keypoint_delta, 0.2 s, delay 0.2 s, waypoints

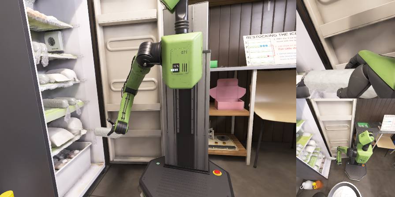R -276 420 1029, -69 61 38, 39 -12 91, 42, tips 15 17 124, 20 75 125, 3 74 125, -13 72 122. Base. Camera 882, -1 19 98, 100 5 0

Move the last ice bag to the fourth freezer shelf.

R499454500506498514495502487t504538487i500479494m501487497r501495499 B500500501
